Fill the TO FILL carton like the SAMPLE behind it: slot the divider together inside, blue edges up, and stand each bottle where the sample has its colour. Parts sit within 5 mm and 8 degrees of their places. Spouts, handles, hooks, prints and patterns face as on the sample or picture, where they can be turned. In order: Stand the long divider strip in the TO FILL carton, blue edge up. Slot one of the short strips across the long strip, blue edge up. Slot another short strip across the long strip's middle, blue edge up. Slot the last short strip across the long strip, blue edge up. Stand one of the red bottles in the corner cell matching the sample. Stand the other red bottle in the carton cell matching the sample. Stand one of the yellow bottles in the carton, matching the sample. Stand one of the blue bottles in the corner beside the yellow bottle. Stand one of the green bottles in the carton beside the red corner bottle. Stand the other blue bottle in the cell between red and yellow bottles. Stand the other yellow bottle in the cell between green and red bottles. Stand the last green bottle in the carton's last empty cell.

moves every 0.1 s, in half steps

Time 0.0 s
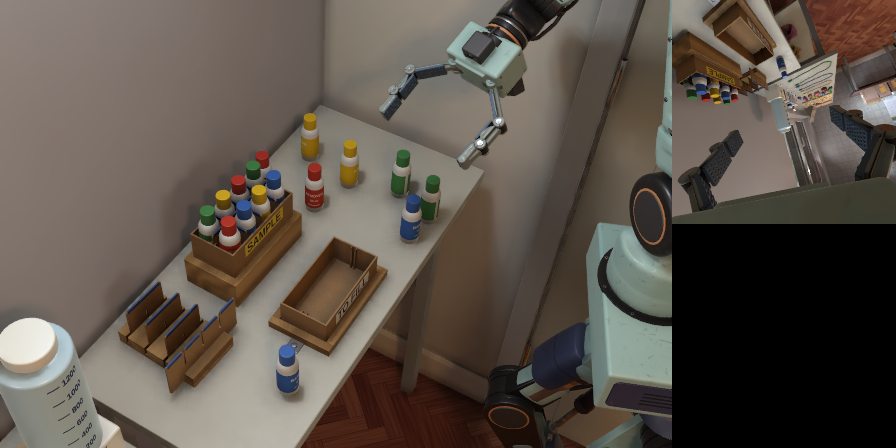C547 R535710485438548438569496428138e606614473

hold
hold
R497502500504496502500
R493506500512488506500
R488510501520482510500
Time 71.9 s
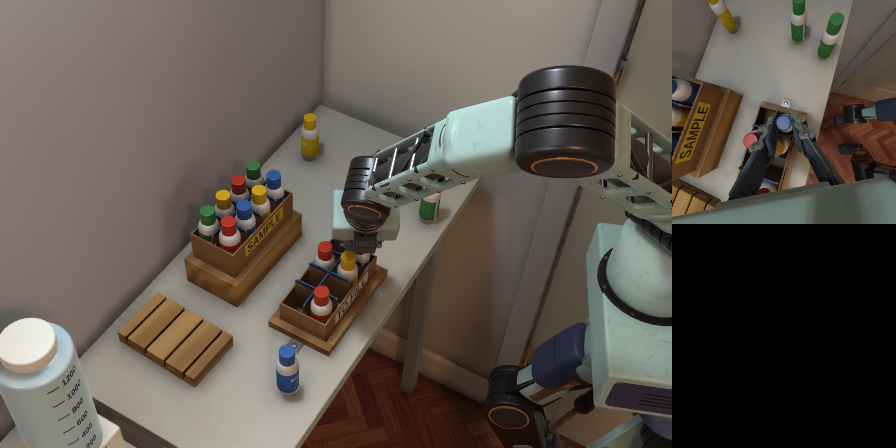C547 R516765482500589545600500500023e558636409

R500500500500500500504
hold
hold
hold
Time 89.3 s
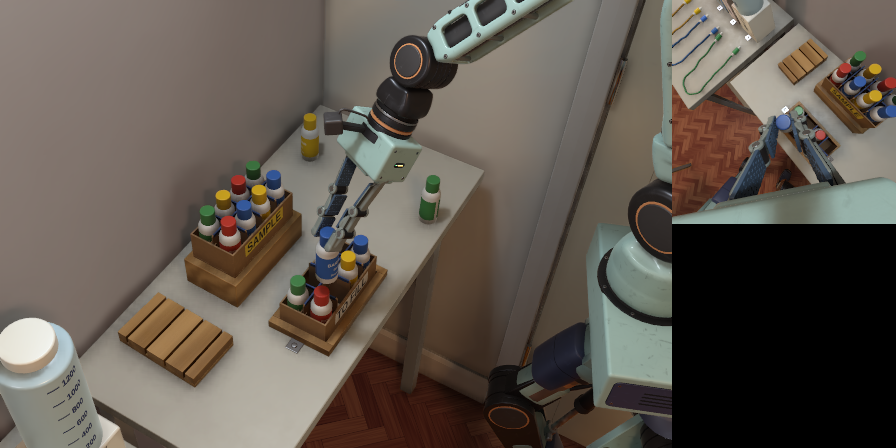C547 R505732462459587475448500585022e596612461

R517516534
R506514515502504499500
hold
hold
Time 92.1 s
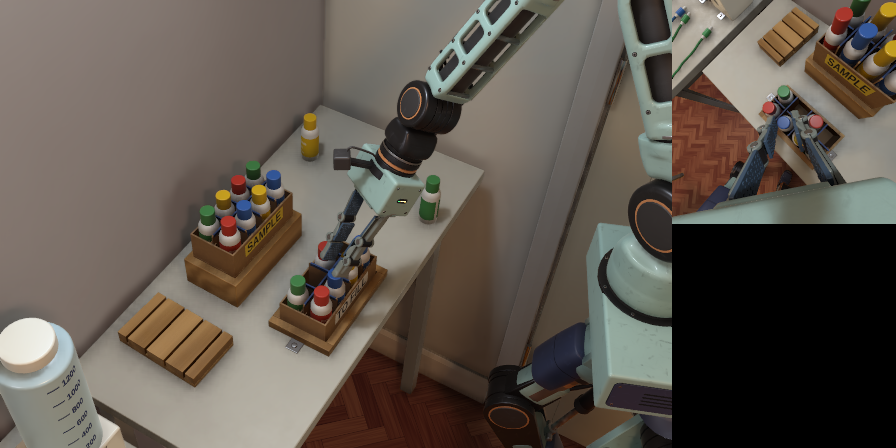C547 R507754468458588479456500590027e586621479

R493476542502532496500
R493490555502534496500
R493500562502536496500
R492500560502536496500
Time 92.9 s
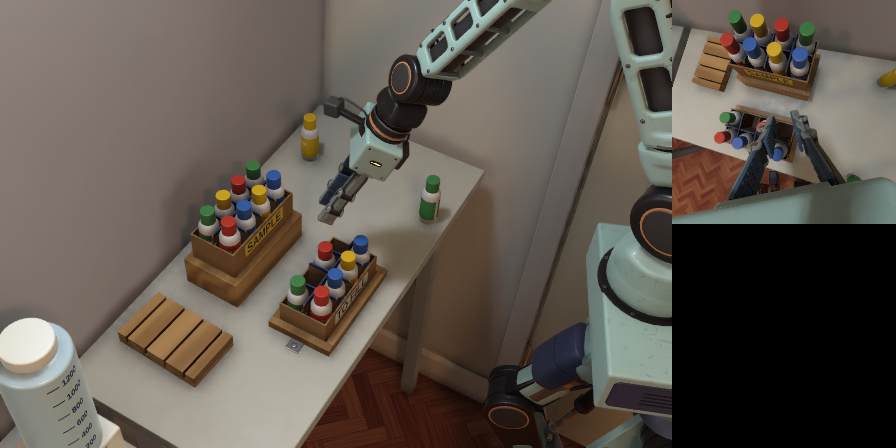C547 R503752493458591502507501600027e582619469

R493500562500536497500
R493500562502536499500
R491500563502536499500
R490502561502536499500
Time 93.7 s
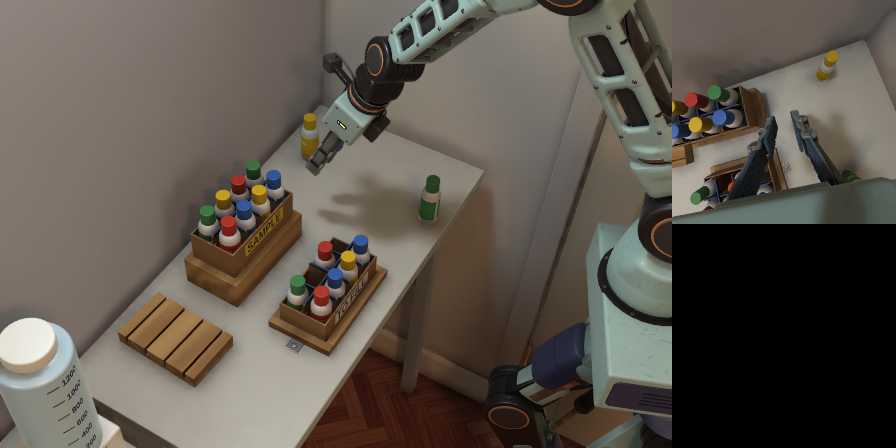C547 R500753521465590524558501581027e568624463

R492500560504534502500e453526472
R492500560505536504500
R491502563505536504500
R490502561505534504500
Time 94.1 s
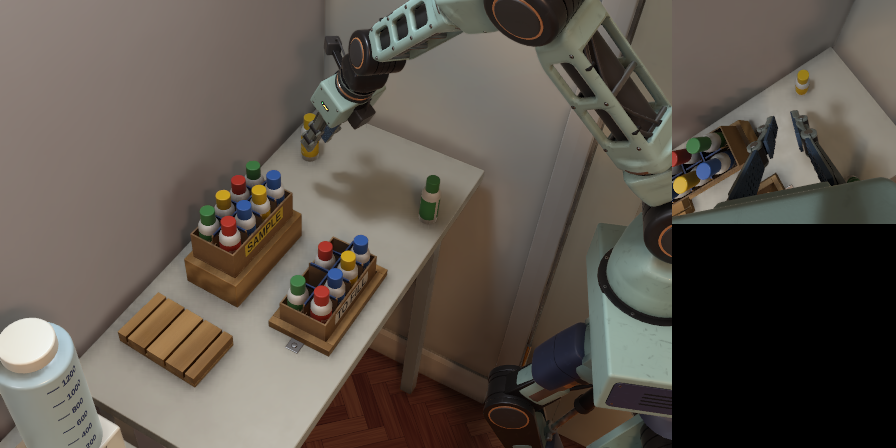C547 R498754535471589535577501563027e558630458

R490502561505534504500
R492500560508536504500
R492500560508536504500
R491500559507534503500
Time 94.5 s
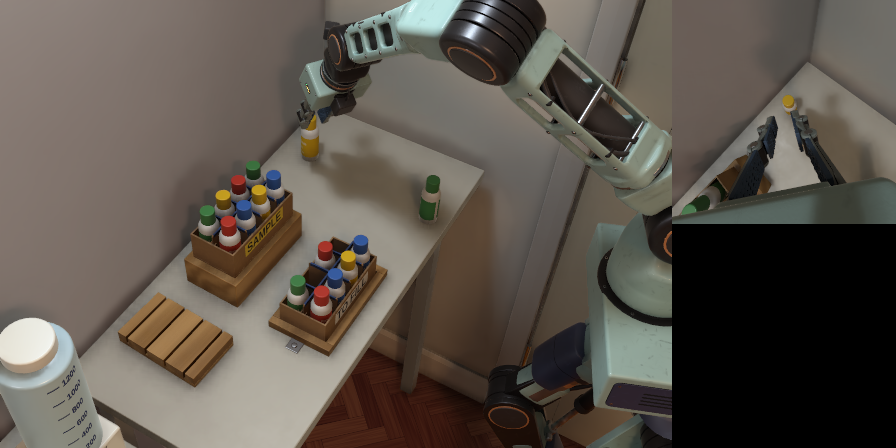C547 R496754548479587546592501540027e547641453

R491502553507530503500
R493502542507524503500
R496500525504514502500
hold
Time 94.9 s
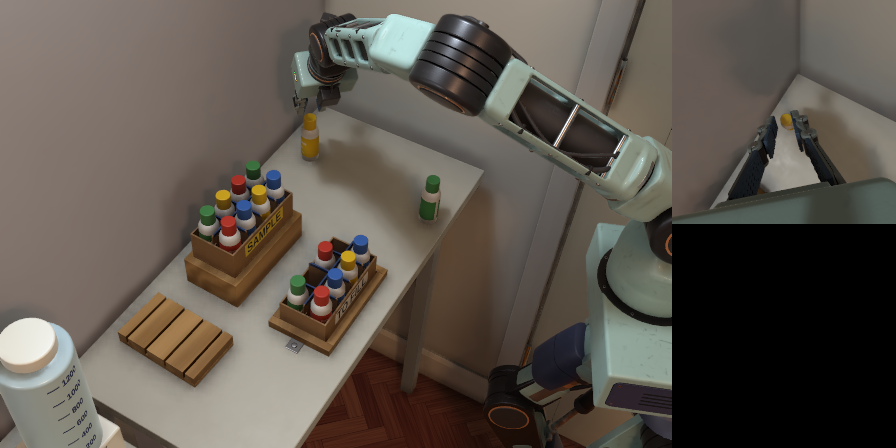C547 R495755556486585550597501526027e539651451

hold
hold
R499516506502500499511
R497532510
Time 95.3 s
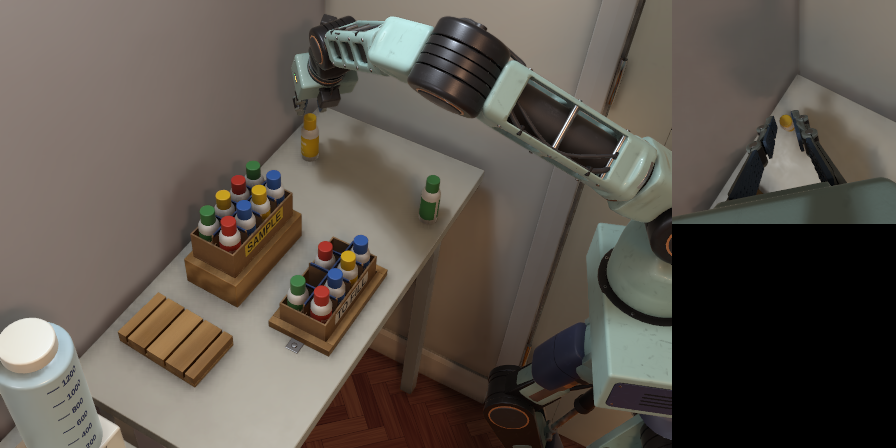C547 R495757556486585551597500526032e538652451

R497540510
R499538506
R501534504
R500528503
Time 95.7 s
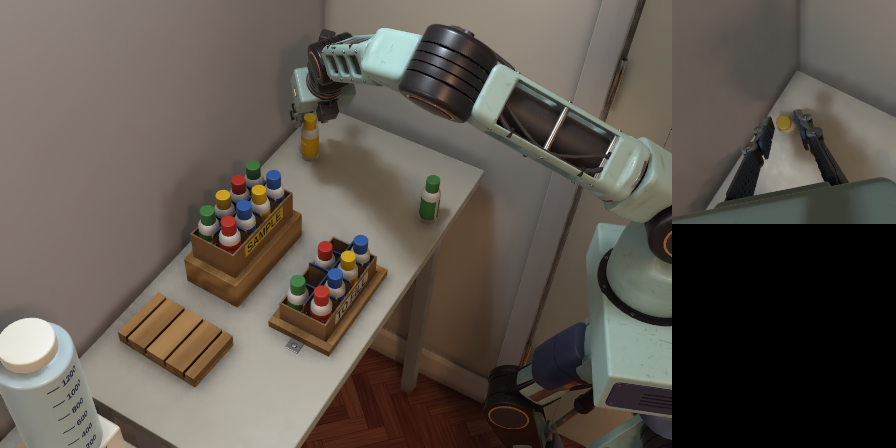C547 R495765558486585551597500526037e536657455

R498516501
hold
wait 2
R500500500500500500480
hold
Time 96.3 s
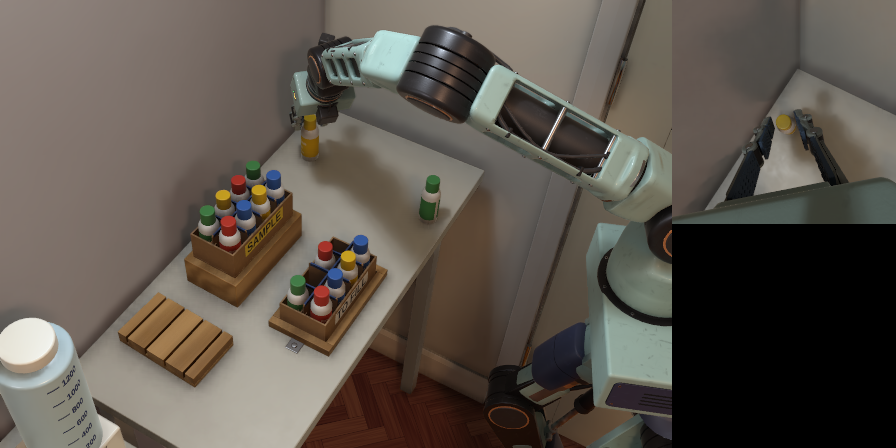C547 R494766558486585551597500526037e536658455

hold
hold
hold
hold
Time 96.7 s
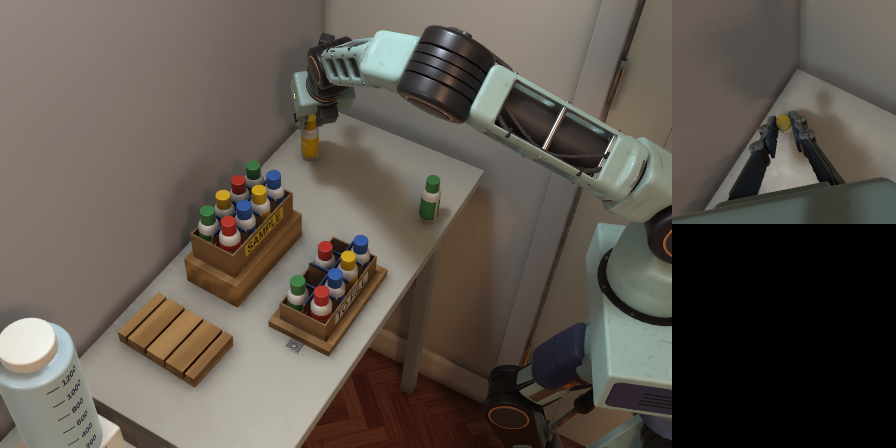C547 R494766558486585551597500526022e536658455

R500500500500500500495
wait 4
R500480500500488500500e516474508
R502462499500478500500e534446520
R507452493498472501500e551428533
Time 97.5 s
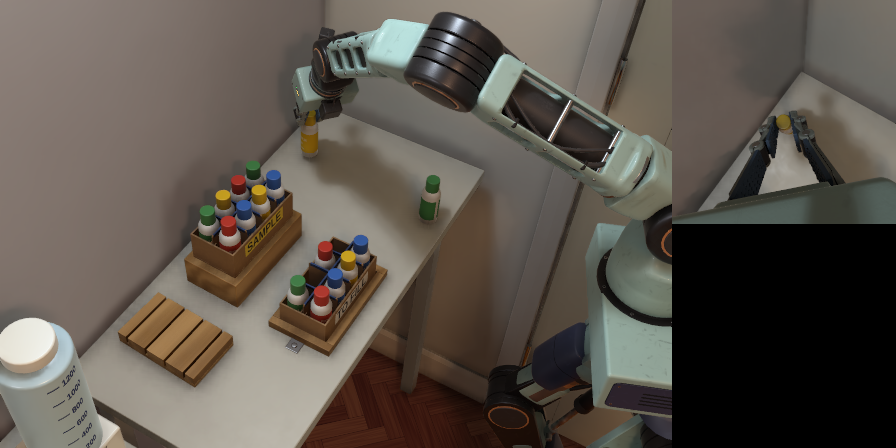C547 R494762558482585550594500534022e539652457

R505454484498466501500
R507460473498462501500
R512468462500462500500
R513478453499462498500
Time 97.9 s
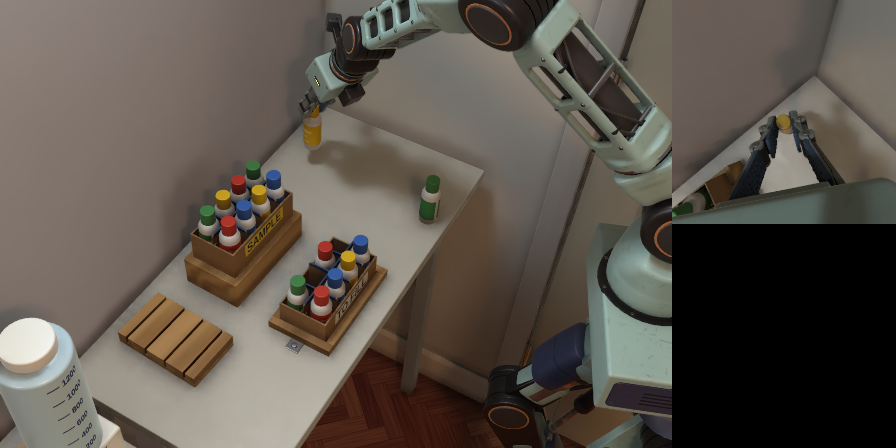C547 R496753552469584544582501558022e555636466

R511486450499462498500
R512488452498462501500
R514486451498462501500
R514484451497462500500
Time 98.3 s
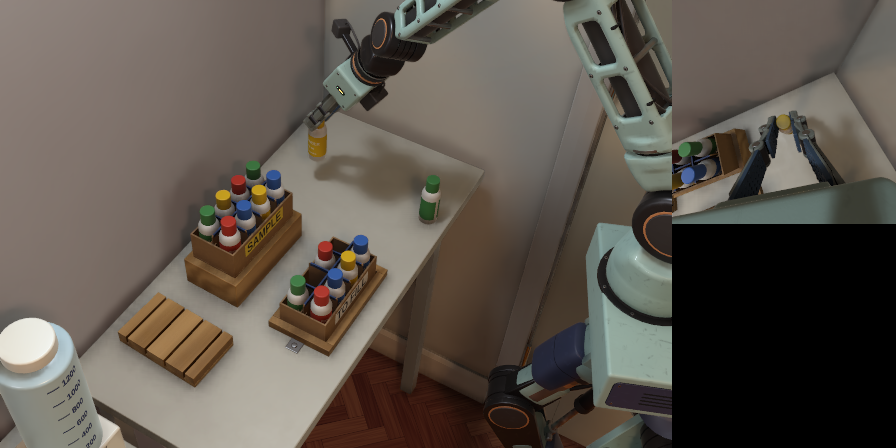C547 R499749541457584533562500579022e572626475

R512486452499464498500
R512488452500462500500
R512488452498462501500
R510486453497462500500
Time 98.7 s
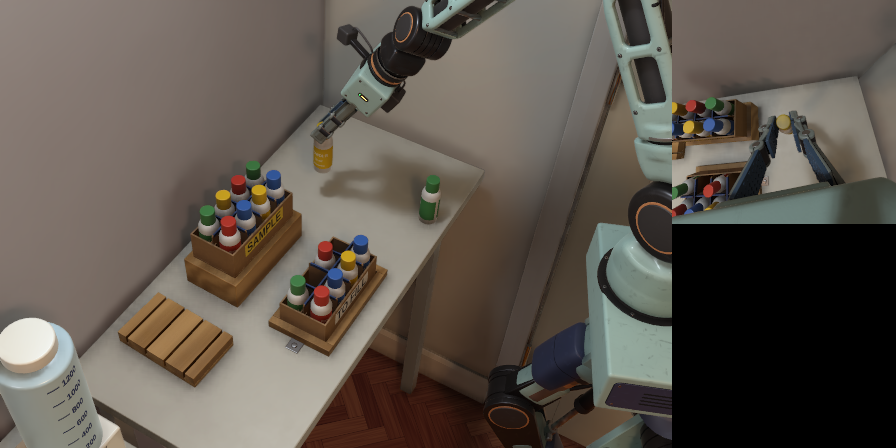C547 R501746530450584520537500593022e585622481

R508486450497462500500
R508488450500464500500
R506488451500464500500
R504486450498462501500
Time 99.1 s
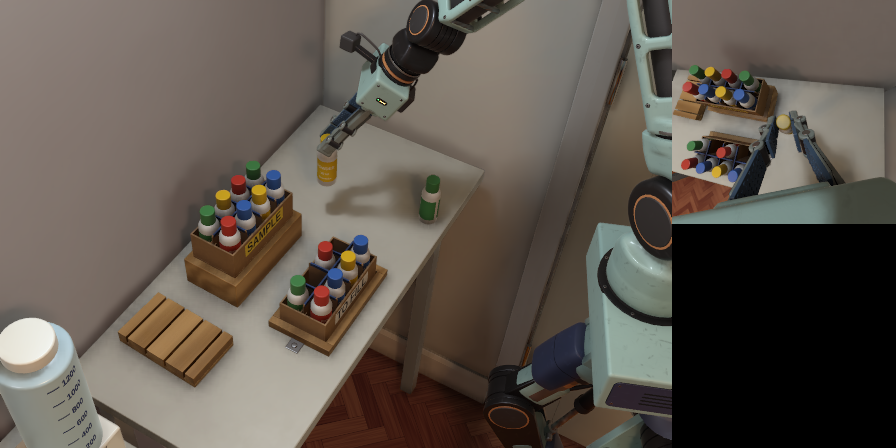C547 R503743520447584506510500599022e593621483

R501486450498462501500
R502486452500462500500
R499488451499462498500
R496488451499464498500
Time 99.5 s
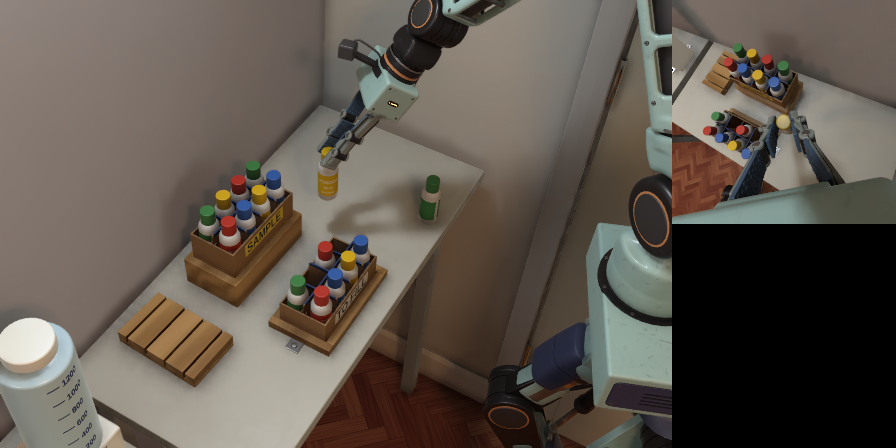C547 R503739509447584490481500598022e596620484

R495486452500464500500
R495486452498464501500
R494486450498462501500
R491486450500462500500
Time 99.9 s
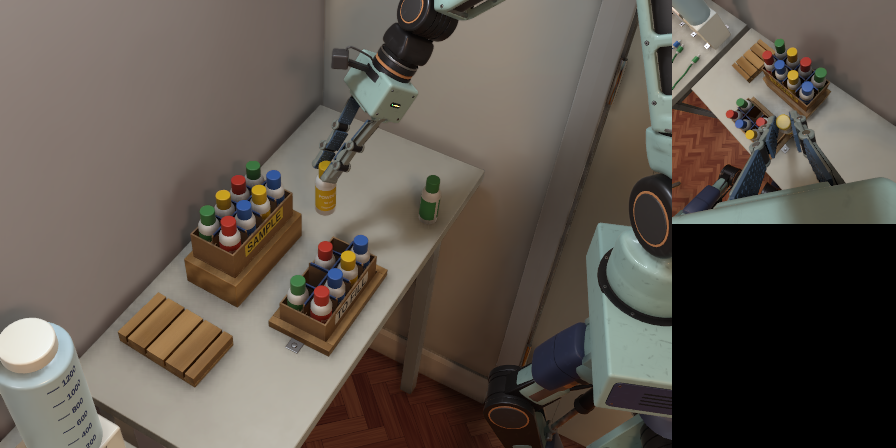C547 R502737498452584475455500589022e596621485

R491486450500462500500
R491488450500462500500
R490488453500464500500
R489488451498464501500
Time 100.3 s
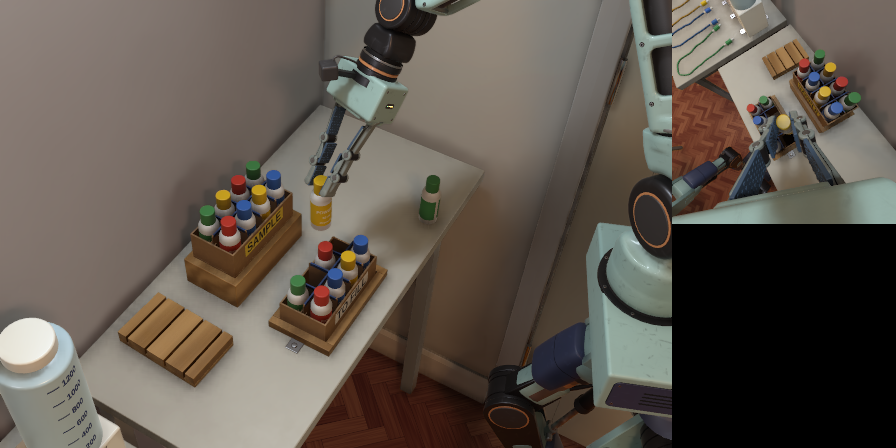C547 R500734487461584463431500572022e593622486

R491490450498464501500
R491494450500464500500
R489498451500464500500
R490506458499466498500
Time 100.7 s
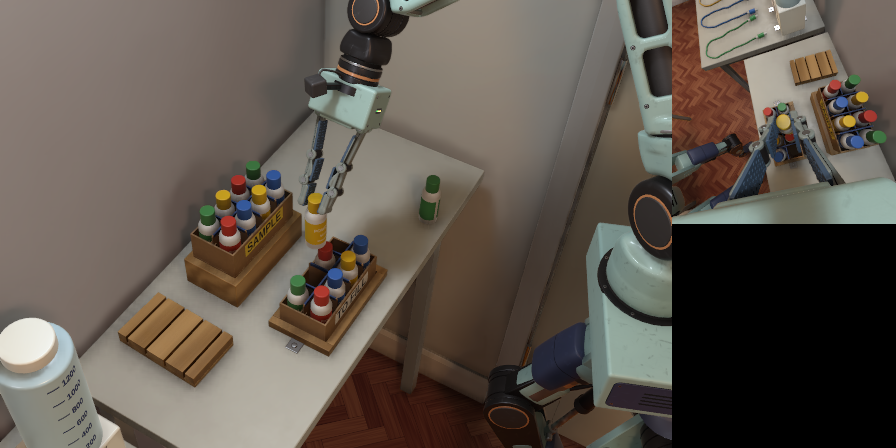C547 R498732475472584454414499550022e588625487

R495516472500474500500
R498512487498486501500
R499504496
R500500500500500500500
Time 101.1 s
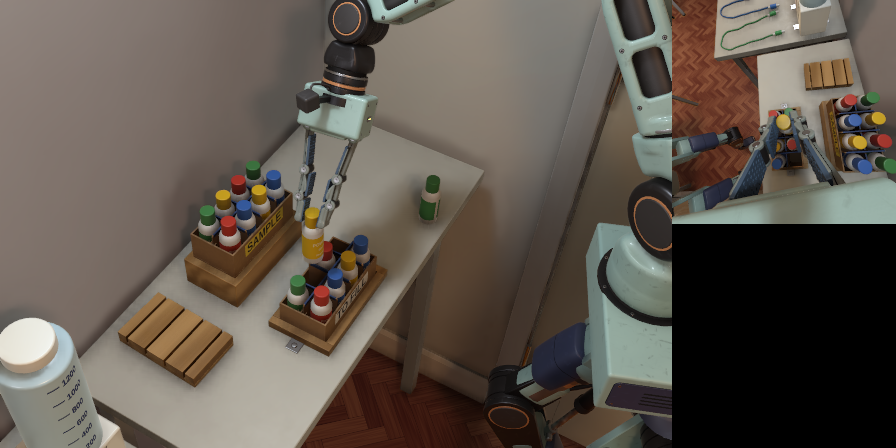C547 R497734472478584450408500539022e584628490

hold
R500502500
R501522502
R498544501
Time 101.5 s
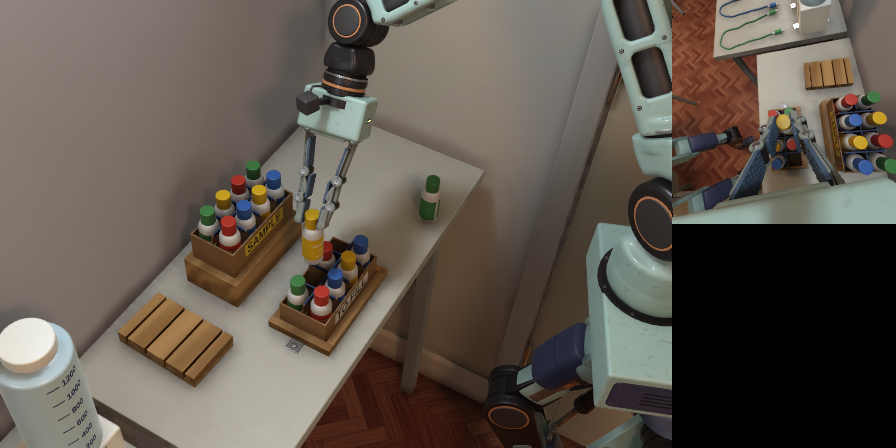C547 R497736472479584450408500539022e584629490

R498556501
R500560500
R502562499
R500566500
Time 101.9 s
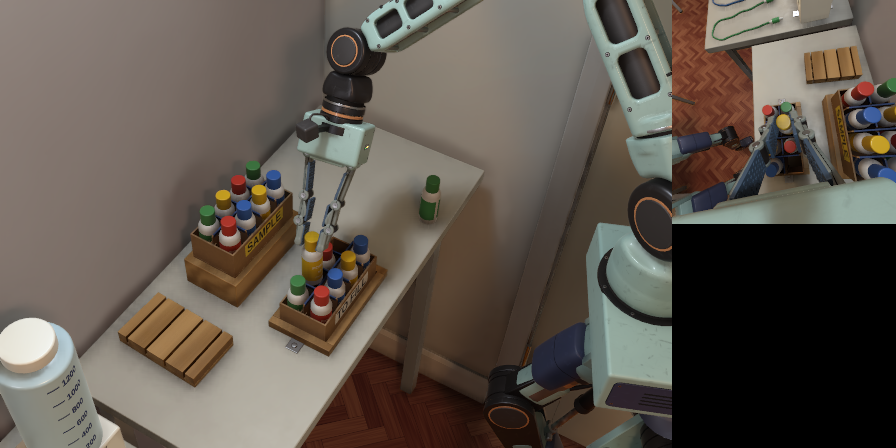C547 R497749471478584450408500539022e579635496

R500564500
R500556500
R501542502503500500500
R501528502
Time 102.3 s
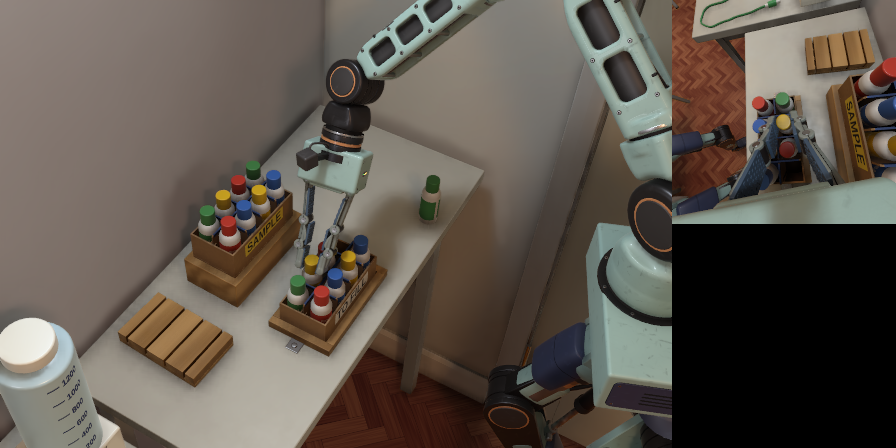C547 R497762472478584450408500539022e575642500

R500512500
hold
R500502500
hold
R500502500500500500510
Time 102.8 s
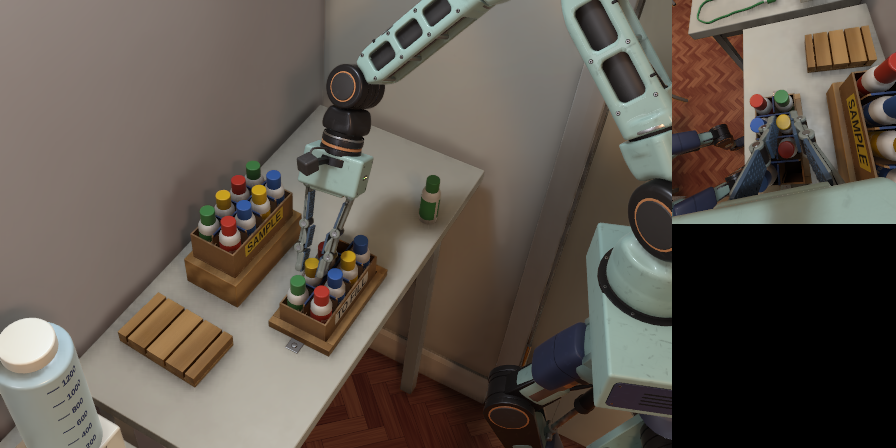C547 R497763472478584451408499539022e575643500

R500502500499500498505
hold
hold
hold
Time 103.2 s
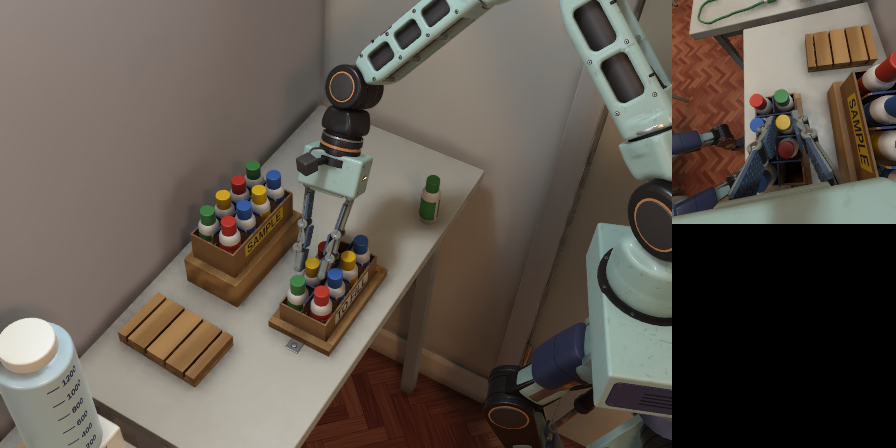C547 R497763472479584450408500539027e574643501

hold
R500474500
R500450500501502502500
R503452500504514499500
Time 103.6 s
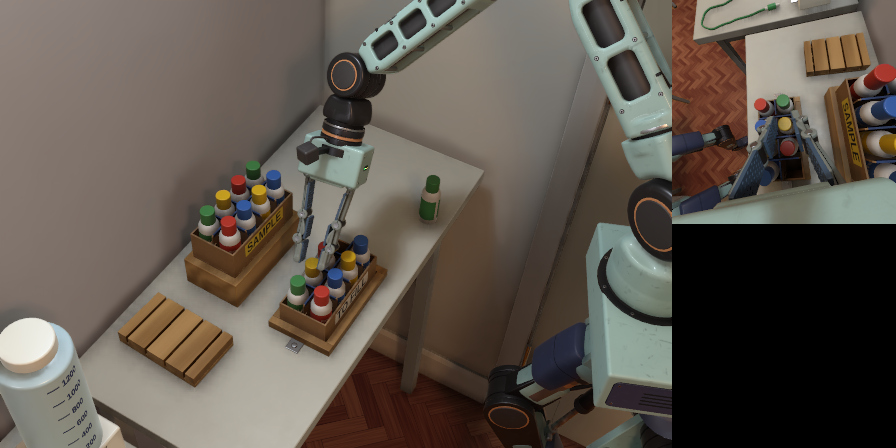C547 R497756472477584452409499541027e577639498

R504470502505526496500
R508480504506534495500
R513482511506536495500
R518488514506536495500
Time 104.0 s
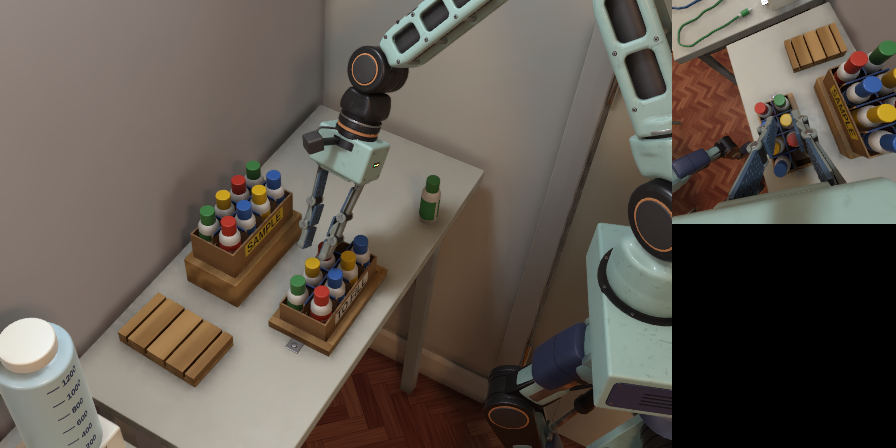C547 R499752473469587463422500563027e582630491

R519494516505536494500
R519498516505536494500
R519500516505536494500
R519500516504536495500
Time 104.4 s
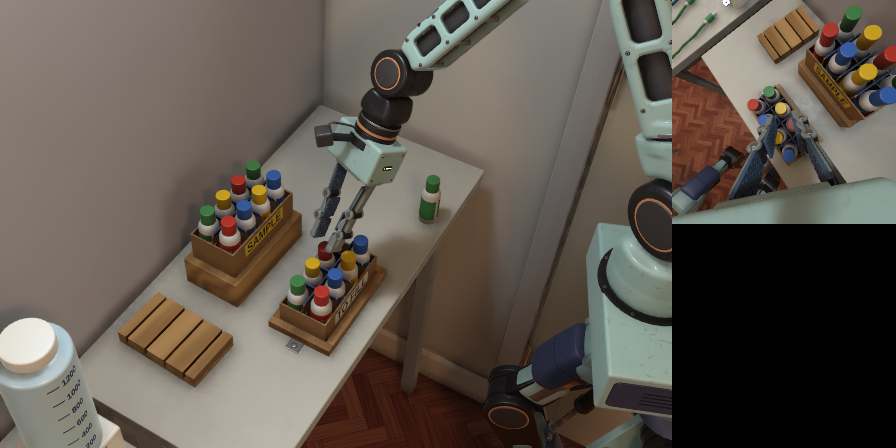C547 R503752477465590475442500582027e585623483

R519500516504536495500
R520500518504538492500
R519500516504536492500
R519500516503536493500
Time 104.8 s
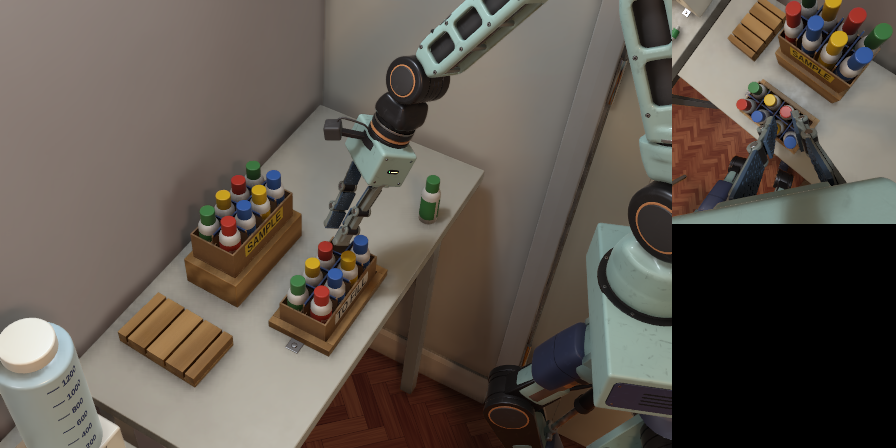C547 R508752481464592487468500595027e586619475

R519500516501536494500
R519500516501536494500
R520500518503536493500
R518500519501536494500
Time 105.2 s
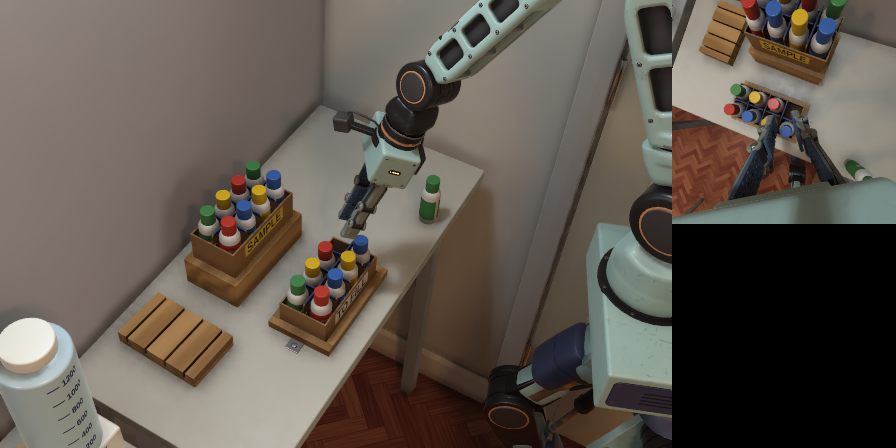C547 R512752485466594498495500600027e586616467

R517500517501538494500
R518500519501538494500
R519500516499536496500
R520502518499536496500
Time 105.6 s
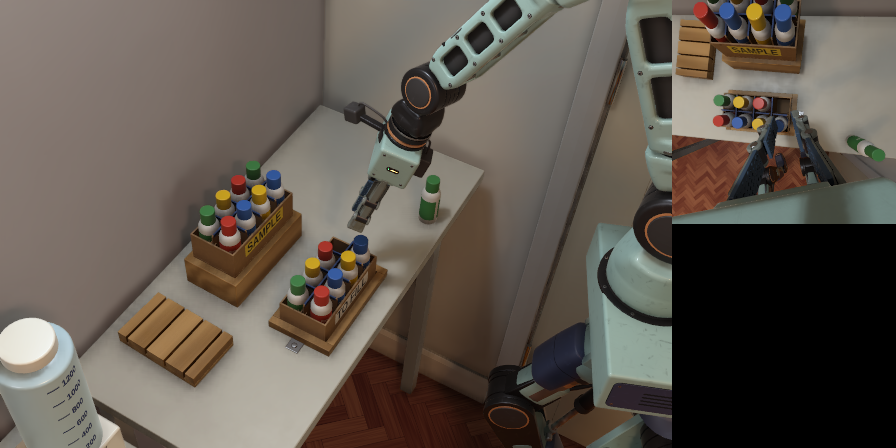C547 R516752488470595506523501597027e584615460

R518502519500538497500
R517500517500538497500
R519500516500538497500
R520500518499538498500
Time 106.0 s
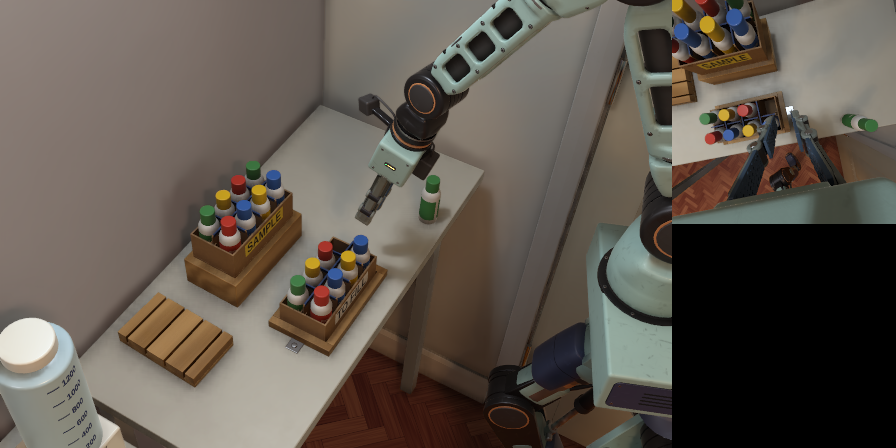C547 R520753492474596514550501587027e582615454

R518502519499536498500
R518502519499536498500e482504468
R517502517502538499500e481504467
R519500516502538499500e483504470
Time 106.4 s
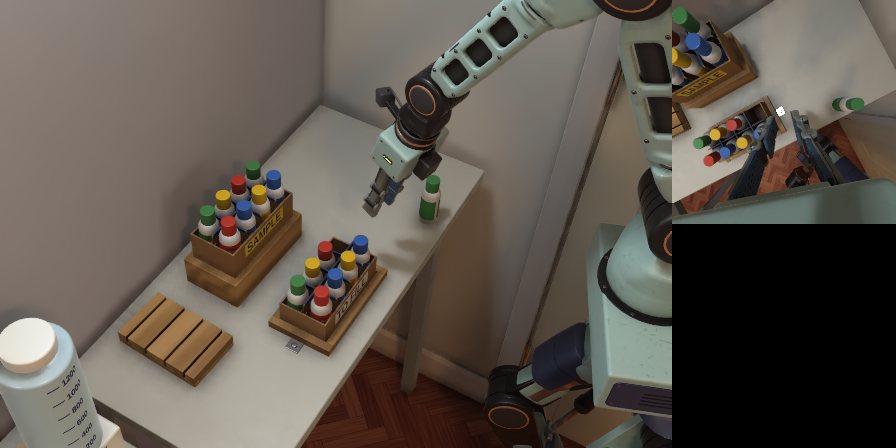C547 R524753496480596520572501569027e580615448

R520500518500538500500
R518502519500536500500
R518502519502536499500
R517500517503538500500
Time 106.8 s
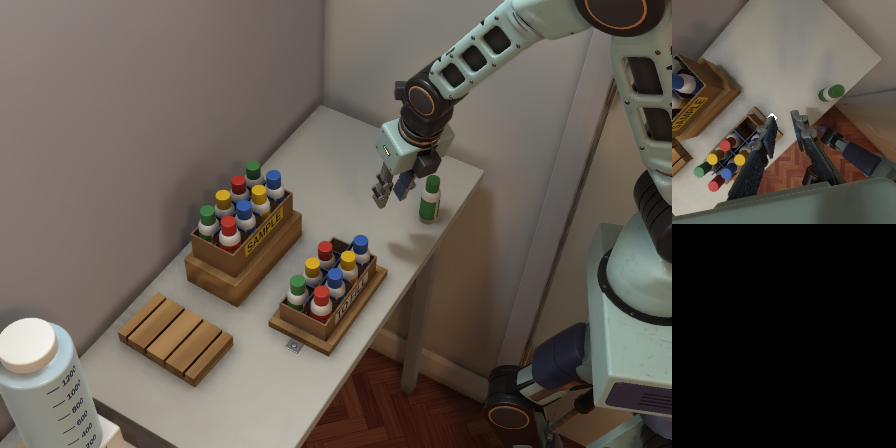C547 R529753500486596525589501546027e576616443

R517500517503538500500
R518502519503536500500
R517502520503536500500
R517500517504538499500
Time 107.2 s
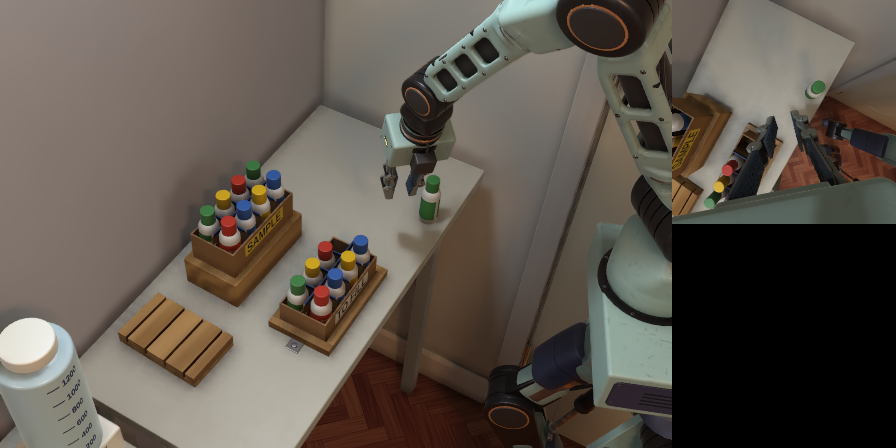C547 R533753504494595530598501519027e572619438

R517500517504538499500
R517502517504536499500
R518502519504536499500
R518500519504538499500
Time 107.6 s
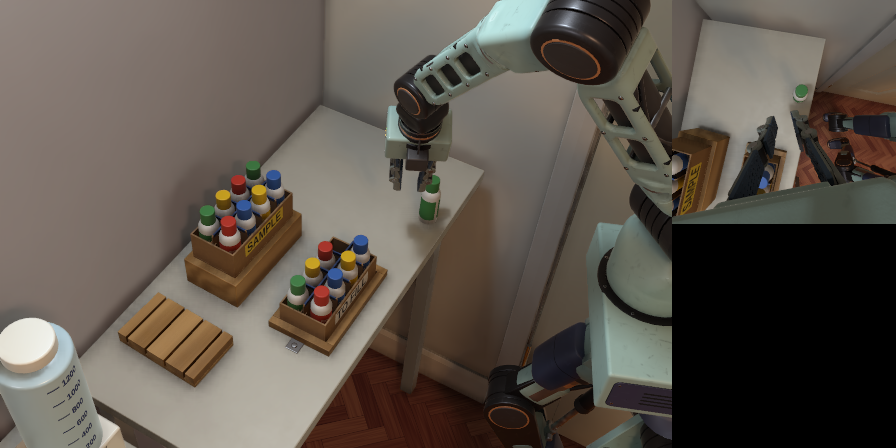C547 R537753508503594533600500491027e565623432

R518500519506536501500
R518500519506536498500
R517500517506536498500
R516502518506538498500
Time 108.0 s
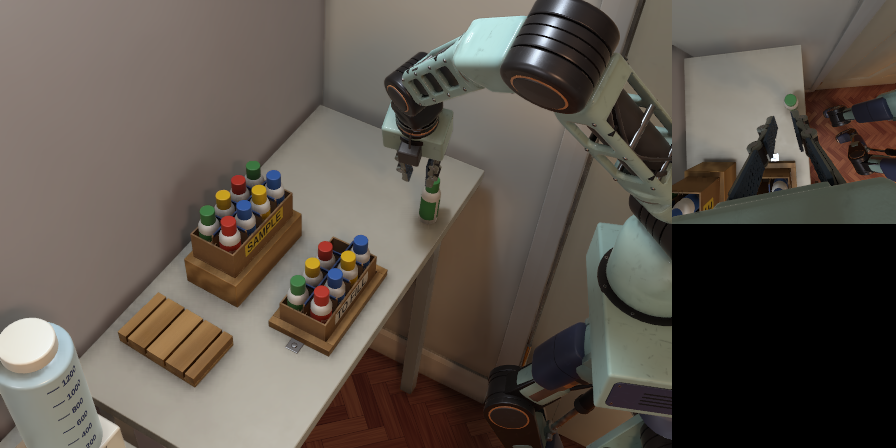C547 R541754512513593535593501463027e558629427

R518502519505538496500
R518500519505536496500
R518500519505536496500
R516502515503532498500
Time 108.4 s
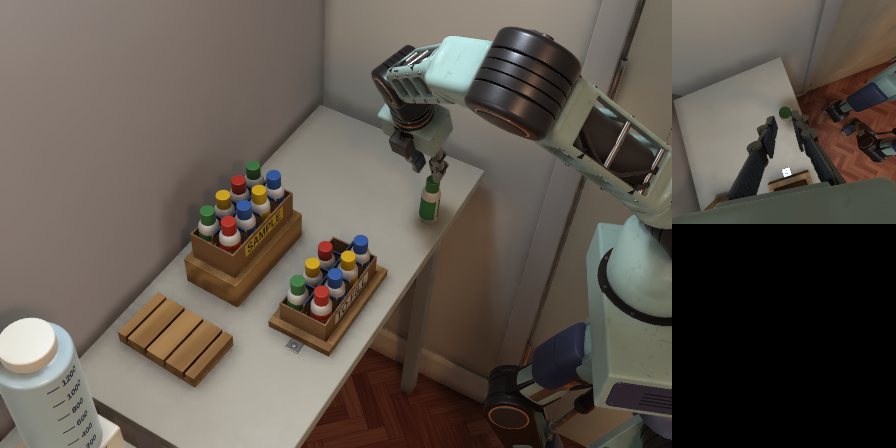C547 R545754517525591532579500439027e550637426

R512502513503526498500e473532500
R506500508502516499500
R502500503
hold
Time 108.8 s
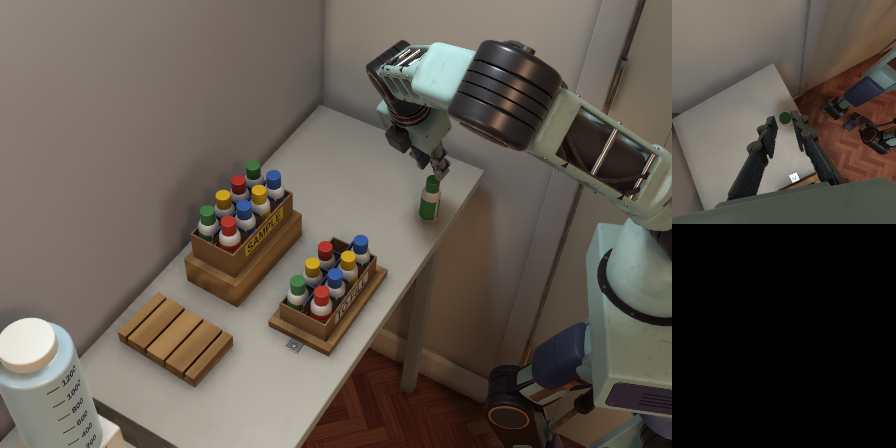C547 R546754518529591530573500431027e547642426

hold
R502516503500500500511
R506532505
R507538507
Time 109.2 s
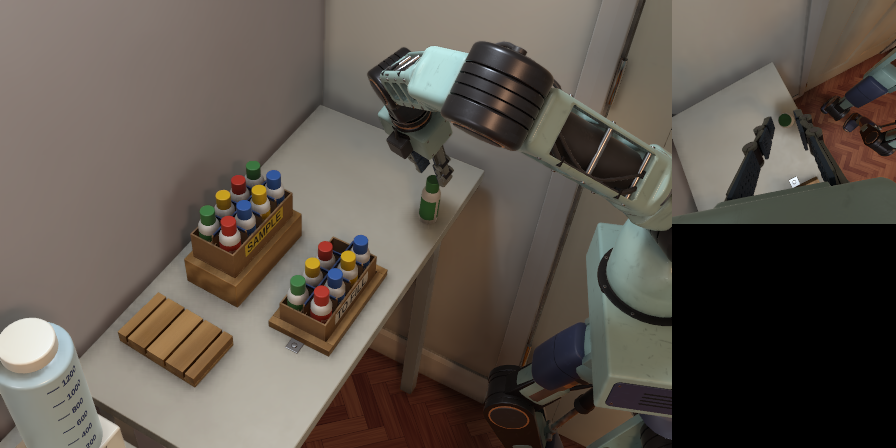C547 R547759519529591530573500431038e545643428

R504538505
R502534503
R501528502
R500514500
